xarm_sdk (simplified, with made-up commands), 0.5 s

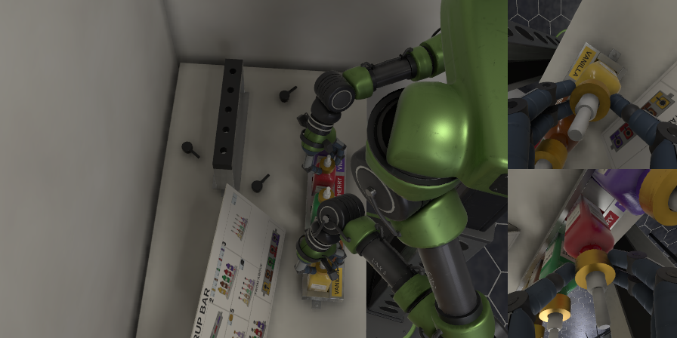R 201 -34 192, -28 8 -96, -59 -80 10, 32, tips 0 -25 145, 12 24 146, -12 25 146. L 146 224 189, -22 2 -98, 76 63 -15, 32, tips 0 25 145, 12 -25 147, -12 -24 146. Base. Camera 176 617 1548, 13 -39 -91, -96 -29 -1
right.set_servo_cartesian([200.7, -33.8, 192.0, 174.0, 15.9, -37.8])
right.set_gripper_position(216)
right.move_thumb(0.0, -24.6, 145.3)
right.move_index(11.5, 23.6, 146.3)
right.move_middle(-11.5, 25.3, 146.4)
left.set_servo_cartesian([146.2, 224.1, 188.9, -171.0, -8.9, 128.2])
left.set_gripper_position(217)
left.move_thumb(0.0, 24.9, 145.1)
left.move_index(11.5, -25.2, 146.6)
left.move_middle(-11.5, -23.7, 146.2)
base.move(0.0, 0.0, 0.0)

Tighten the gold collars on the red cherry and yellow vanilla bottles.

right.set_servo_cartesian([199.1, -32.7, 191.9, 173.8, 15.7, 6.0])
right.set_gripper_position(262)
right.move_thumb(0.0, -27.5, 145.3)
right.move_index(11.5, 27.0, 146.3)
right.move_middle(-11.5, 28.6, 146.5)
left.set_servo_cartesian([144.6, 225.6, 189.0, -171.0, -9.0, 174.7])
left.set_gripper_position(272)
left.move_thumb(0.0, 28.7, 145.1)
left.move_index(11.5, -28.2, 146.8)
left.move_middle(-11.5, -27.1, 146.3)
base.move(0.1, -0.1, 0.0)
